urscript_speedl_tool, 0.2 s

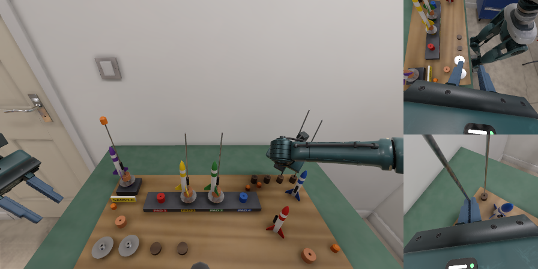R 329 450 454, 49 71 51, 71 0 -70, 2. L -325 319 191, 68 71 -18, -25 0 -97, 34. Base. Head 0 35. Camera 577, 0 57 82, 100 0 0

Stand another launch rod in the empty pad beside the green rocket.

speedl(in_tool([0.011, -0.017, -0.086, 0.14, -0.01, -0.13]), a=5) # right
rq_move(255) # right
speedl(in_tool([0.000, 0.000, 0.000, 0.00, 0.00, 0.00]), a=5) # left
rq_move(175) # left
set_base([0.000, 0.000, 0.00])
set_head([0.00, 0.00])
